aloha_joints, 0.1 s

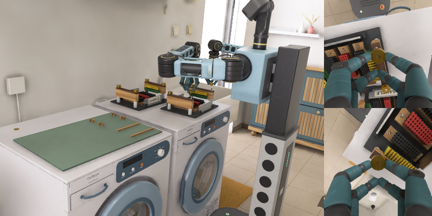R joints 81 64 -73 121 -89 100 -163, 405 -241 998, 0 0 -100, 77 64 0, 20, tips 18 -17 131, 19 19 131, -19 6 127, -19 -6 127. L joints 86 24 -80 108 -91 100 163, 397 26 999, 0 0 -100, 18 98 0, 20, tips 18 18 130, 19 -18 130, -19 -6 126, -19 6 126. Torso joints 696. Base. Camera -478 1460 1420, 56 -77 -30, -79 -60 6
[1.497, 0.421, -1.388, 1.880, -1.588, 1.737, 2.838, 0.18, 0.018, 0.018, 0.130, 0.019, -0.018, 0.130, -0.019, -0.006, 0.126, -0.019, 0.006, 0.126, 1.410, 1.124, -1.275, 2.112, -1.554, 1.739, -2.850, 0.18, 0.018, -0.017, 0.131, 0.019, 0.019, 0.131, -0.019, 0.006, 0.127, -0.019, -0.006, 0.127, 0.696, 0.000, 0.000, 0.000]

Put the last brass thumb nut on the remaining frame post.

[1.495, 0.417, -1.390, 1.879, -1.591, 1.734, 2.840, 0.05, 0.018, 0.005, 0.125, 0.019, 0.004, 0.121, -0.019, 0.002, 0.123, -0.019, -0.002, 0.123, 1.408, 1.129, -1.276, 2.114, -1.555, 1.736, -2.854, 0.05, 0.018, -0.004, 0.126, 0.018, -0.005, 0.120, -0.019, -0.002, 0.123, -0.019, 0.003, 0.123, 0.696, 0.000, 0.000, 0.000]
